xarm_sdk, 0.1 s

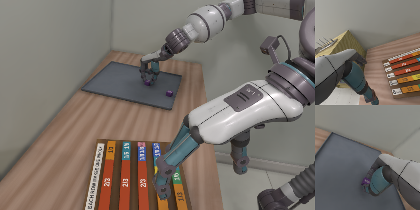R 621 -576 31, 0 0 -100, 69 -72 0, 10, tips 22 36 153, 23 78 155, 8 54 92. L 650 233 262, 0 0 -100, -98 -18 0, 119, tips 22 14 152, 30 -130 154, 6 -130 154. Base. Camera 799 489 543, -19 -84 -51, -98 15 13
right.set_servo_cartesian([620.9, -575.8, 30.9, -179.9, -0.1, 43.5])
right.set_gripper_position(70)
right.move_thumb(21.8, 36.1, 153.1)
right.move_index(23.4, 78.5, 154.6)
right.move_middle(8.2, 54.3, 92.3)
left.set_servo_cartesian([649.8, 233.1, 261.8, 179.9, -0.2, -79.8])
left.set_gripper_position(850)
left.move_thumb(21.6, 13.6, 151.9)
left.move_index(29.9, -129.6, 153.6)
left.move_middle(5.8, -130.2, 154.5)
base.move(0.0, 0.0, 0.0)

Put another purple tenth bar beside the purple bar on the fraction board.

right.set_servo_cartesian([620.9, -576.0, 30.7, -179.9, -0.1, 43.5])
right.set_gripper_position(0)
right.move_thumb(22.8, 48.1, 150.1)
right.move_index(25.4, 67.5, 151.6)
right.move_middle(8.7, 54.3, 88.7)
left.set_servo_cartesian([649.6, 233.2, 261.9, 179.9, -0.2, -79.8])
